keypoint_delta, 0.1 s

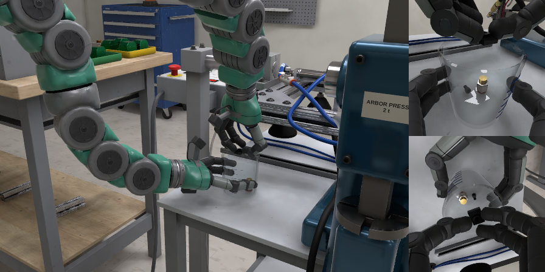R 81 345 835, 5 96 29, -70 -17 69, 7, tips 0 -14 130, 12 13 131, -12 6 130. L 77 403 834, 88 23 42, 43 0 -90, 74, tips 0 49 145, 12 -42 147, -12 -42 147. Camera 445, 0 35 94, 100 0 0

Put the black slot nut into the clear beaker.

R499509500497499503503501497t500502499i500496498m500500500 L500500500494500513506500487t500494500i500505500m500506500
